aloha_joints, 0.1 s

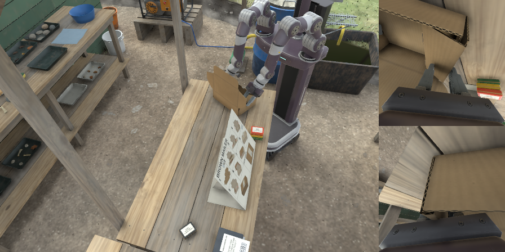R joints -15 42 34 93 37 -23 -28, 518 -116 24, 53 -10 -84, -5 99 -14, 27. L joints -7 28 39 99 -11 -21 25, 512 117 81, 55 -14 -82, -4 98 -19, 38. Torso joints 785. Base. Camera 1428 930 1288, -33 -56 -76, -80 59 -8
[-0.124, 0.491, 0.675, 1.732, -0.197, -0.361, 0.430, 0.40, -0.269, 0.730, 0.596, 1.620, 0.651, -0.396, -0.493, 0.29, 0.785, 0.000, 0.000, 0.000]

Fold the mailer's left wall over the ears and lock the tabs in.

[-0.158, 0.508, 0.699, 1.697, 0.001, -0.352, 0.239, 0.40, -0.271, 0.753, 0.623, 1.589, 0.614, -0.441, -0.451, 0.29, 0.784, 0.000, 0.000, 0.000]
